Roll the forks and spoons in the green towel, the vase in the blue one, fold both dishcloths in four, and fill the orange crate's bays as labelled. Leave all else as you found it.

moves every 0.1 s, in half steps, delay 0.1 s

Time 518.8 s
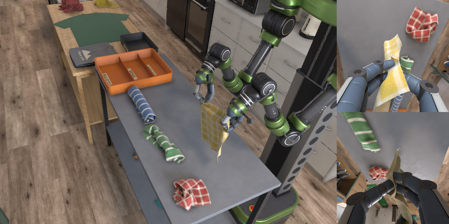C540 R554700497503592460594511533000t500497641i512504644m488506644e614718553 L574699454482598506413487452000t500502640i512495644m488495645e650717467

hold
R513508506502500501500 L514510504500500500500
R526520511503500499500 L524520511501500498500
R534528517 L533528515
R536530518503498497500 L537530516502500496500
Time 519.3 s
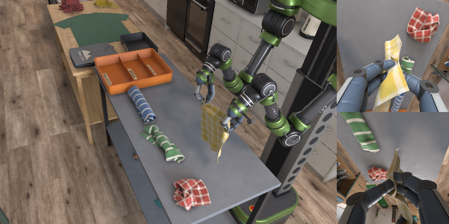C540 R555701497503592461594511533000t500497641i512504644m488506644e615719554 L575701454482598506413487452000t500502640i512495644m488495645e652718467

R536530518505498498500 L537530516
R534530517 L535532515503502497500
R534532517505500498500 L536532514
R534530517 L536532514503500497500
